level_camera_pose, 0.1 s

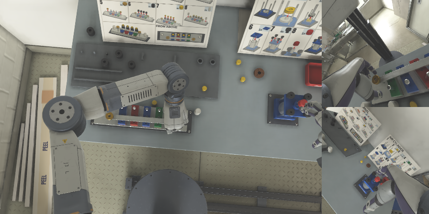R 469 846 73, 0 100 0, -22 0 98, 96, tips 15 -12 123, 21 106 124, 4 106 125, -13 107 122, -28 104 102. L 43 980 103, 0 100 -1, -9 1 100, 36, tips 8 -7 124, 15 -72 125, 6 -43 73, -10 -40 65, -21 -39 59. Camera 1078, 1 99 16, 100 -1 0
R617712268500600500478500598096t500500500i500500500m500500500r500500500l500500500 L511745276500600499491501600036t500500500i500500500m500500500r500500500l500500500

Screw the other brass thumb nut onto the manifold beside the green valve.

R617711268500600500478500598096 L510745275500600499491501600021t506486501r500500501
